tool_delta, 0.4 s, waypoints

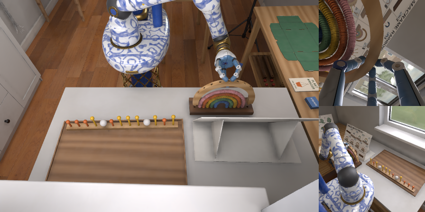R 252 634 585, -2 9 -100, -1 -100 -9, 20, tips 0 -25 147, 11 9 144, -12 8 144. Base. Camera 836, -4 81 59, 100 4 0

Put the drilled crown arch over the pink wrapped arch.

R499494499497498499485t500520491i500487497m499488497 B500500500
